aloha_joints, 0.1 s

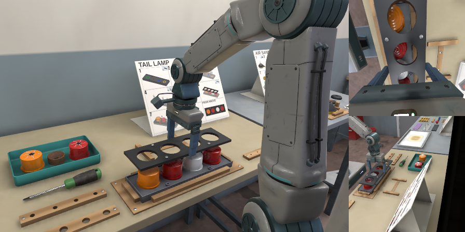R joints 23 5 16 121 -2 54 -96, 436 -54 959, 1 -1 -100, 100 0 1, 100. Torso joints 431. Base. Camera -117 388 1351, 74 -55 -40, -57 -82 6
[0.400, 0.092, 0.277, 2.107, -0.040, 0.935, -1.673, 0.91, 0.431, 0.000, 0.000, 0.000]

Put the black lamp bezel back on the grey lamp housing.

[0.396, 0.045, 0.280, 2.175, -0.024, 0.917, -1.674, 0.81, 0.431, 0.000, 0.000, 0.000]
